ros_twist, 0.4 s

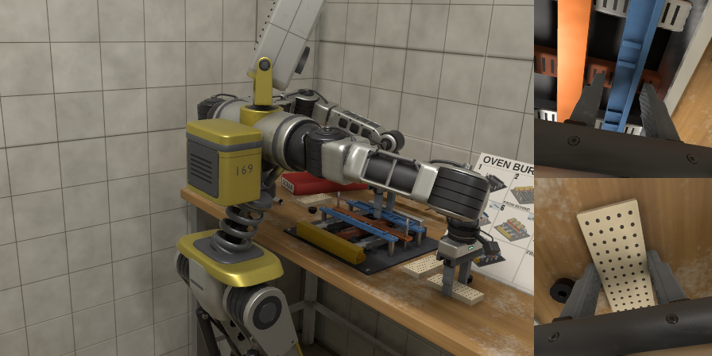R 315 -397 9, 0 0 -100, -100 0 0, 49. L 444 -65 59, 0 0 -100, 100 0 0, 39. Base. Camera -728 -1010 602, 59 75 -29, 79 -61 3

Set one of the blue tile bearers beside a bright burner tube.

right_twist: {linear: {x: 0.000, y: 0.000, z: -0.001}, angular: {x: 0.00, y: 0.00, z: -0.02}}
right_gripper: {position: 0.065}
left_twist: {linear: {x: 0.000, y: 0.000, z: 0.002}, angular: {x: 0.00, y: 0.00, z: 0.02}}
left_gripper: {position: 0.000}
cmd_vel: {linear: {x: 0.000, y: 0.000}, angular: {z: 0.000}}
